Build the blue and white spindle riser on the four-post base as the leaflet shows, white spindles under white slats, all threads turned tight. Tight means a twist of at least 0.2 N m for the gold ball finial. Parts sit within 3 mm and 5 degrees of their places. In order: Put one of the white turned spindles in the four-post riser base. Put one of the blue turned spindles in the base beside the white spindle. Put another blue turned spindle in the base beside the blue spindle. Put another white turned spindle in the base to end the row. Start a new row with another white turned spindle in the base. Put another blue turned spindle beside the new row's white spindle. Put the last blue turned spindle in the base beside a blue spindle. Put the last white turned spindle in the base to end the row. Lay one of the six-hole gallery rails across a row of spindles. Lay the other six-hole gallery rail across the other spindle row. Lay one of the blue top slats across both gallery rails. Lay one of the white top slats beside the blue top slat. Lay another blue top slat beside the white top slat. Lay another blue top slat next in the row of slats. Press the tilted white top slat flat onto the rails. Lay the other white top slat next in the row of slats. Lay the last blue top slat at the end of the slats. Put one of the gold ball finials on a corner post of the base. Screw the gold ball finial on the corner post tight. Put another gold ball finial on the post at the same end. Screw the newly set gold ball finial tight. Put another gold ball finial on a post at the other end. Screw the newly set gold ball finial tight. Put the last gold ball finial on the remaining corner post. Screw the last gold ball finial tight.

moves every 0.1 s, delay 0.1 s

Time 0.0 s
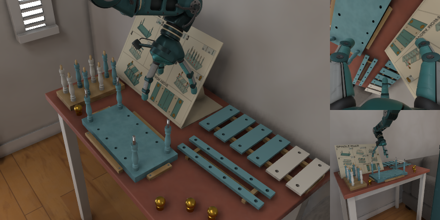C539 R505653469500600500574500568148t500416653i573542653m427542653e467570447

hold
R500500500500498500500t500506500i495497500m505497500
R501500499500494500500t500512500i490494500m510494500
R502500498500487500500t500511500i490494500m510494500
R503499497500479500500t500509500i491495500m509495500
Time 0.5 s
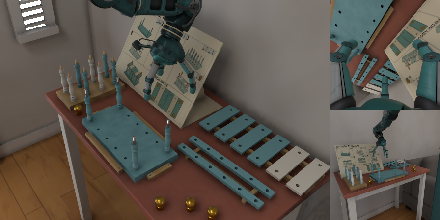C539 R506653469500600500567500575130t500426653i564537653m436537653e466571448

R504499496500472500500t500506500i491495500m509495500
R505500495500466500500t500505500i491495500m509495500
R506499494500462499500t500505500i491495500m509495500
R505499494500461499500t500507500i491495500m509495500
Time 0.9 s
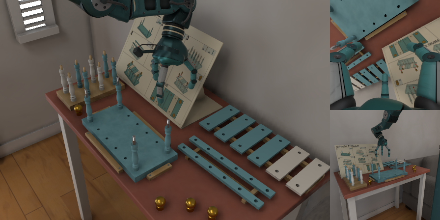C539 R508652467500600501524499597110t500434653i553531653m447531653e460578446

R505500494500461500500t500508500i491495500m509495500
R505500494499461500500t500508500i490494500m510494500
R505499494499461500500t500508500i490494500m510494500
R505499494500460500500t500508500i490494500m510494500
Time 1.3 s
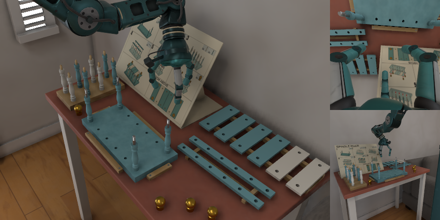C539 R510652464499600500466500594086t500444653i542524653m458524653e452588441

R506499494500460499500t500508500i490494500m510494500
R506500494500461499500t500509500i489494500m511494500
R505500493500461500500t500512500i489494500m511494500
R505499493500461500500t500512500i490494500m510494500
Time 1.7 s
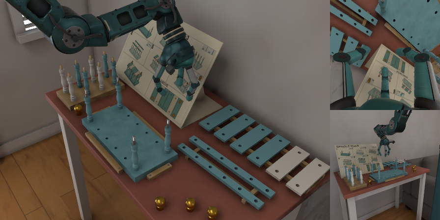C539 R513652461500600500419500559060t500455653i530517653m470517653e445595434

R506499494501461500500t500513500i495497500m505497500
R506500494501460500500t500513499i497498499m503498499
R504499495500462499500t500505499i493496498m507496498
R501498496500466499500t500511496i484491493m516491493
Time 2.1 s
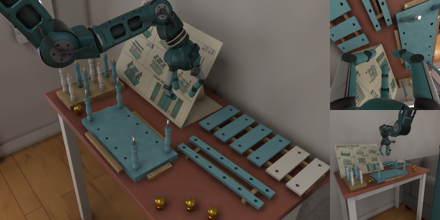C539 R515651459500600500400500505039t500470652i523513652m477513652e440599427

R497497500500471500500t500501500i499500500m501500500
R492496504500477500500t500507498i495497498m505497498
R486494508500484500500t500498502i509505503m491505503
R481493511500489500500
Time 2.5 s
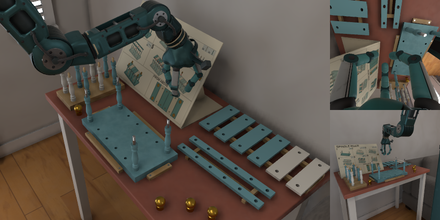C539 R512649460500600500405500470026t500475651i517510650m483510650e437601424

R479492513500492500500
R478491514500493500500i503502501m497502501
R478491514500494501500
R478492514500494501500
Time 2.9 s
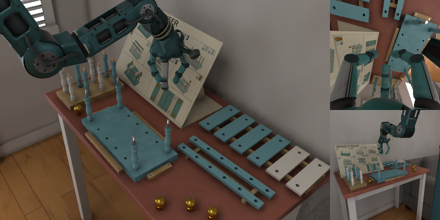C539 R503645466501600500408500460038t500472652i523514652m477514652e432602424

R478492514500494501500
R479492514500493500500
R479492514501493500500
R478492514501494501500
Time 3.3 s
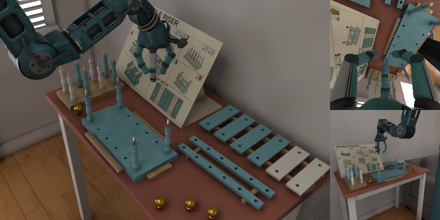C539 R493642472501600500413501451038t500472652i524514652m476514652e428604424

R478491515500494501500
R478492515500494500500
R478492514500493500500
R478492514500493501500
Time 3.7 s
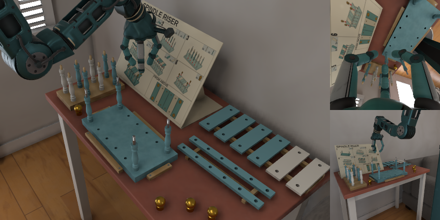C539 R484638479501600500418501443038t500472652i524514652m476514652e425604425

R478492514500494501500
R478492515500494500500
R476495518500493500500
R474499523500491501500
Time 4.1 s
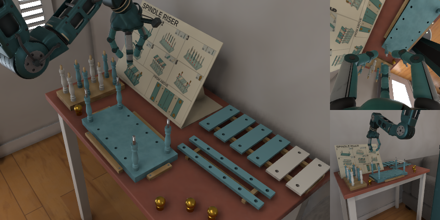C539 R474635485501600500424500435038t500472652i524514652m476514652e422604427

R471504528500490501500
R468509533500490500500
R466513536500490500500
R466515538500489500500
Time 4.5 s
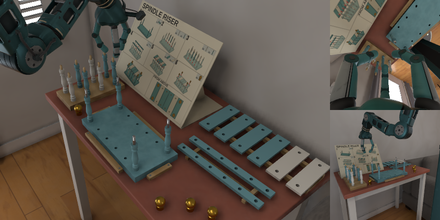C539 R460639499500600499435500424038t500472652i524514652m476514652e420604431

R469516535501490501500
R474518529501492501500
R481521520501494500500
R488522512501496500500
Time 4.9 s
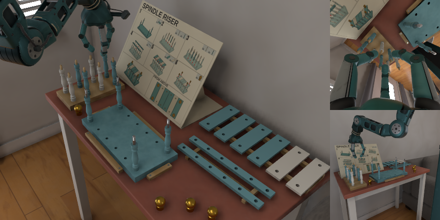C539 R449646511500600499444499417038t500472652i524514652m476514652e418603435

R495522505
R498520502
R500515500
R500510500
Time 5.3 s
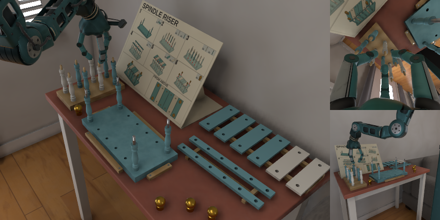C539 R447655513500600500446500416038t500472652i524514652m476514652e417603436

R501505500
R500502500
hold
hold
R500500500t500501500
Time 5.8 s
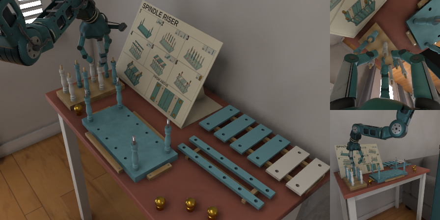C539 R447657513500600500446500416038t500472652i524514652m476514652e417603436

R500503500t500505500i496498500m504498500
R500507499500499500500
R501513499t500505500i496498500
R501516500t500505500i496498500m504498500
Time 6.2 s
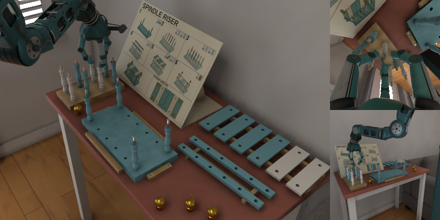C539 R447660513500600500447500415030t500477652i520512652m480512652e417603435

R500514500t500505500i496498500m504498500
R500510500t500505500i496498500m504498500
Rt500505500i496498500m504498500
R500501500t500505500i496498500m504498500
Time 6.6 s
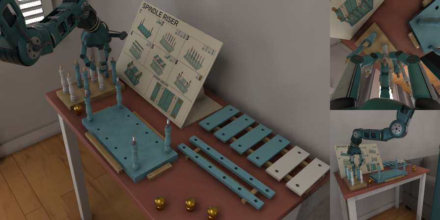C539 R447664513500600500447500415019t500484652i516509652m484509652e417603435

Rt500505500i496498500m504498500
Rt500503500i496498500m504498500
Rt500502498i497498498m503498498
R500500500t500506497i493496496m507496496
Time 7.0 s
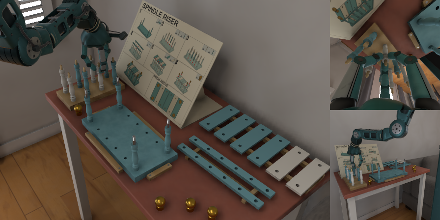C539 R447664513500600500447500415015t500486653i514508653m486508653e417603435

R500495500t500509495i489494493m511494493
R500489500
R502481499500501500500
R505476496500502500500i490494495m510494495
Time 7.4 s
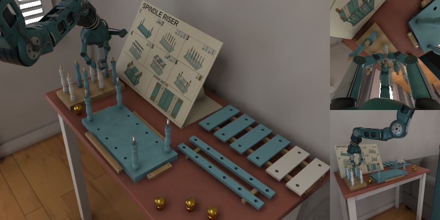C539 R448660513500600500446500416013t500487652i513508652m486508652e417603435

R512475491500505500500
R520479485500509500500
R529486478500512500500
R535494473499515500500
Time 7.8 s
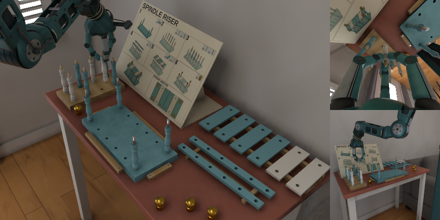C539 R456651507500600501437501423013t500487652i513508652m486508652e418603433

R539500470499517500500
R540502469500517500500
R539502468500517500500
R538502466500517500500
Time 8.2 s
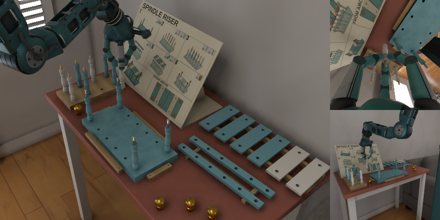C539 R473651493499600501419500441013t500487652i513508652m486508652e422604429

R534503463499517499500
R530503460499518499500
R524502457499518500500
R520502454500517500500
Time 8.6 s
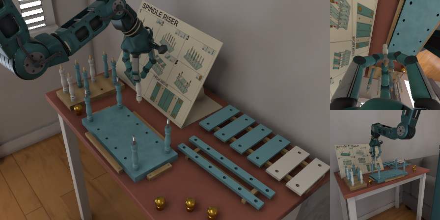C539 R486652476499600500407500464013t500487652i513508652m486508652e423605424

R518502452500517499500
R518502453499517499500
R517504455499517500500
R516507458499516500500
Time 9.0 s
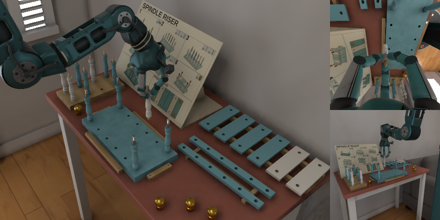C539 R493653458500600501401500486013t500487652i513508652m486508652e422606419

R512509466499512500500
R508510475499509500500
R505510485499505499500
R503508493500502499500
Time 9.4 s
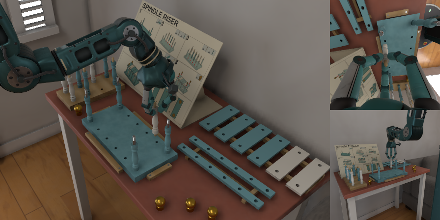C539 R498658445500600500400500503013t500487652i513508652m486508652e422606415

R501504498500501500500
hold
hold
R500500500
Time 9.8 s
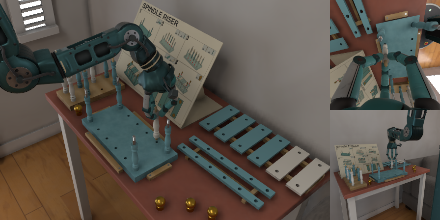C539 R498659444500600500400500504013t500487652i513508652m486508652e422606415

hold
R500501500
R501502500
R502503500500500501500
R502503500
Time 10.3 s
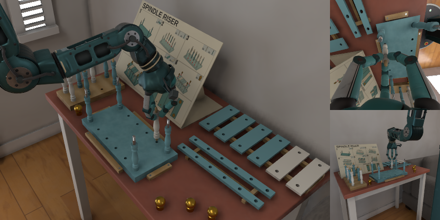C539 R498659444500600500400500504013t500487652i513508652m486508652e422606415

hold
hold
hold
R499501499499500500500
hold
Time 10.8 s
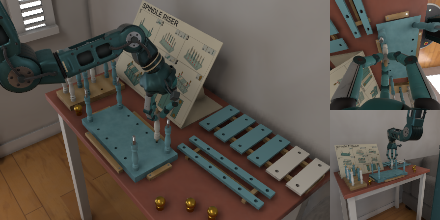C539 R499660444499600500400499504013t500487652i513508652m486508652e422606416

R500503500
R500504500
R500506500
R500508500
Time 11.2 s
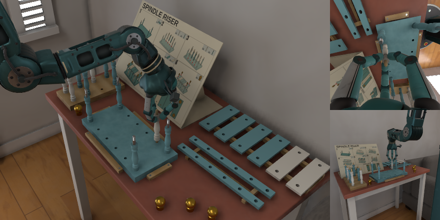C539 R499662444499600499400499504013t500487652i513508652m486508652e422606416

R500507500
R500505500
R500504500
hold
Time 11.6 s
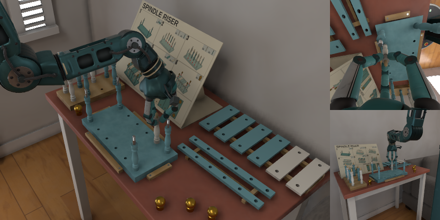C539 R499664444499600499400499504013t500487652i513508652m486508652e422606416

hold
Rt500505498i492496496m508496496
Rt500502499i497499499m503499499
Rt500499500i501500500m499500500
R500500500t500499500i501501500m499501500
R500496500t500498500i502501500m498501500
R500489500t500498500i502501500m498501500
R499481502t500493500i505503500m495503500
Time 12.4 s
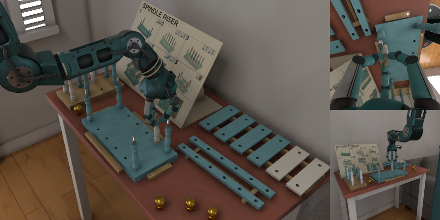C539 R499663444499600499400499504018t500485652i516509652m484509652e422606416

R497475505500499500500t500489500i508505500m492505500
R493474513500497500500t500490500m494504500
R490477521500495500500
R485485531500492501500
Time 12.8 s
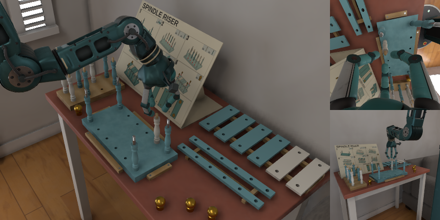C539 R497654446499600499400499502034t500475652i522513652m478513652e422606416

R481492538500491501500
R478498543500490500500
R477500545501489500500
R477501545501489500500
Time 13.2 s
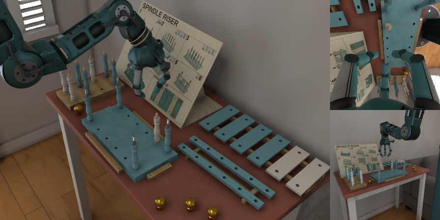C539 R488650464499600499401499487038t500473652i524514652m477513652e422605421

R477501545501489500500
R477502545500489500500
R477501546500489500500
R476501546501489500500
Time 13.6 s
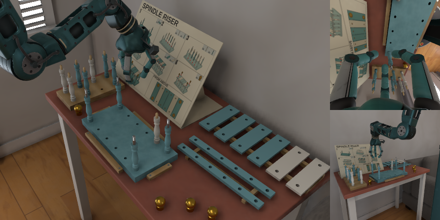C539 R478651484500600499404500471038t500473652i524514652m477513652e422604429

R477501545501489501500
R477501545501489501500
R477501545501489500500
R478503543501490500500
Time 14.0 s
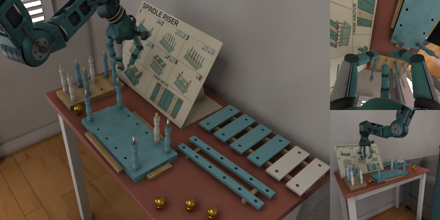C539 R468651503500600499410499456038t500473652i524514652m477513652e422601439

R480505540501491500500
R484507532501492500500
R488509523501494500500
R493509513
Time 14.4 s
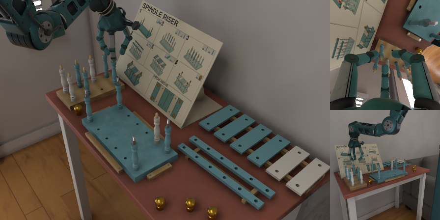C539 R460654519500600499417500444038t500473652i524514652m477513652e422596448

R497508506501499500500
R499504502
hold
hold
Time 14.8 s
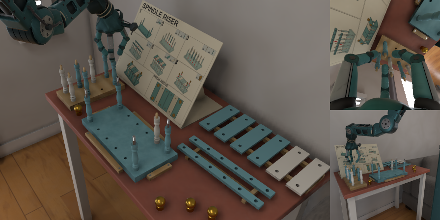C539 R458656522500600500418500443038t500473652i524514652m477513652e422596449

R500504500t500504500i496498500m504498500
R500508499500499500500
R500513499t500504500i496498500m504498500
R500517499t500504500i496498500m504498500
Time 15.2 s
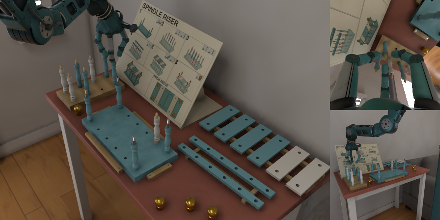C539 R458659522500600500418500442031t500476652i521512652m480512652e422596449

R501515500t500504500i496498500m504498500
R501510500t500504500i496498500m504498500
R500505500500500500500t500504500i496498500m504498500
Rt500504500i496498500m504498500
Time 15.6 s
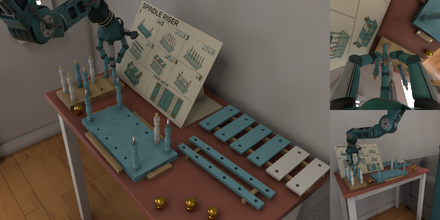C539 R458664522500600500418500442023t500480652i517510652m483510652e422596450

Rt500504500i496498500m504498500
Rt500504500i496498500m504498500
Rt500501499i499499499m501499499
R500499500t500504498i495497497m505497497
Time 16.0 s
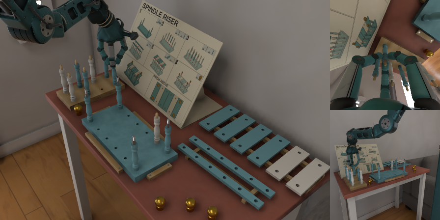C539 R458664521500600500418500442015t500484653i514508653m486508653e422596450

R500495500t500507496i491495494m509495494
R500488499t500508496i489494494m511494494
R502481496500501500500
R504475492500503500500
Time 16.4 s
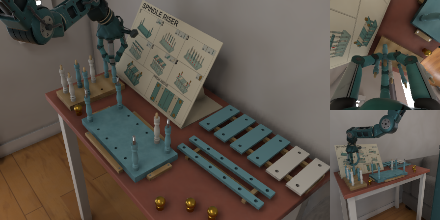C539 R459660521500600500418500443013t500485652i513508652m487507652e422596448

R508475484500505500500
R512479474500507501500
R517488463499510501500
R521496455499513500500
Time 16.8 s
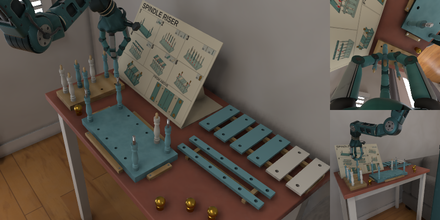C539 R464651510500600501412500452013t500485652i513508652m487507652e422600441

R523501451499514500500
R524503450500514500500
R524503450500514500500
R524503450499514500500
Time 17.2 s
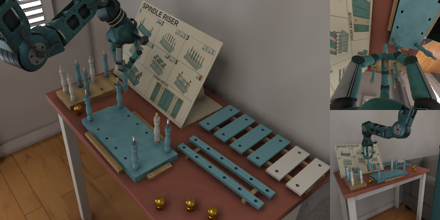C539 R474652489499600501404500471013t500485652i513508652m487507652e421604429

R524503449499514500500
R524504450499514499500
R523505452499514499500
R521507455499513500500
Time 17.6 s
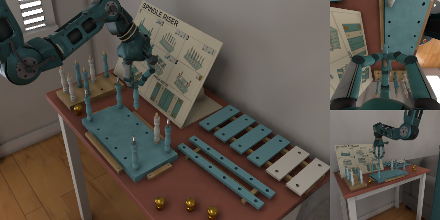C539 R484653467500600501400500492013t500485652i513508652m487507652e420606420

R517509463499510500500
R512510473499507499500
R507510485500504499500
R503509493500502500500
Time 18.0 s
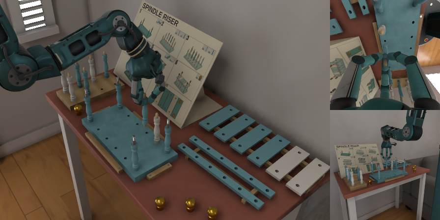C539 R490657455500600501400500503013t500485652i513508652m487507652e419606417

R501505497499501500500
hold
hold
hold
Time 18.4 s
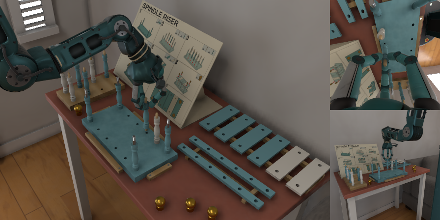C539 R490659454500600500400500504013t500485652i513508652m487507652e419606417

R500501500
R500503501500500499500
R500504501
R500505500
R500504500
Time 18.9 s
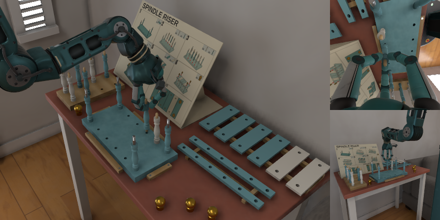C539 R490660454501600500400501504013t500485652i513508652m487507652e419606417

R500504500
R500506500
R500508500
R500508500
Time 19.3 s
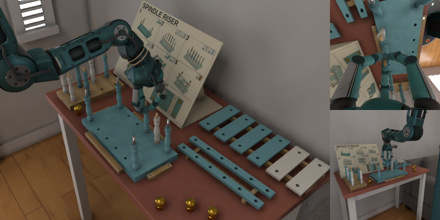C539 R490662454501600500400501504013t500485652i513508652m487507652e419606417

R500506500
R500503500501500499500
hold
hold
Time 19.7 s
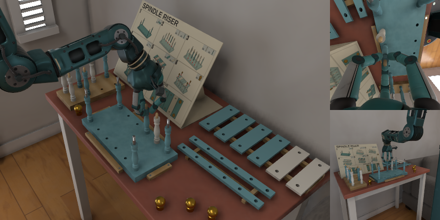C539 R490665454501600500400501504013t500485652i513508652m487507652e418607416

hold
R501501500t500504499i495497498m505497498
Rt500499500i499500500m501500500
Ri501500500m499500500
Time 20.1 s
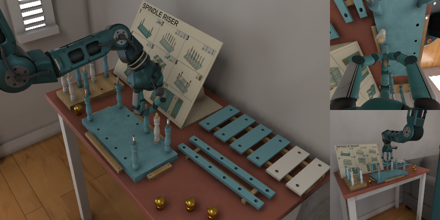C539 R490665454501600501400501504014t500485652i513508652m487507652e418607416

R500500500t500498500i501501500m499501500
R500495500t500498500i502501500m498501500
R500488500t500497500i503501500m497501500
R499478500t500492500i508504500m492505500
R499470502t500492500i508504500m492505500
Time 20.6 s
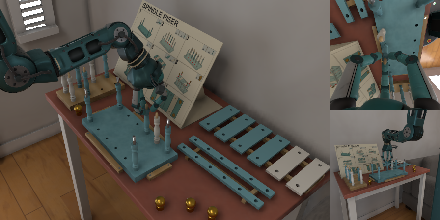C539 R490661454501600501400501504020t500481652i516509652m484509652e418607416

R496467509500498501500t500493500
R492469516500495501500
R487478526499492501500
R483488535499490500500
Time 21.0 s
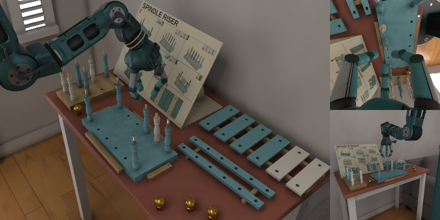C539 R488649458501600501400501501036t500473652i523513652m477513652e420606418

R479497542500488500500
R475502546500487501500
R475504548500487501500m499500500
R476504548501487501500
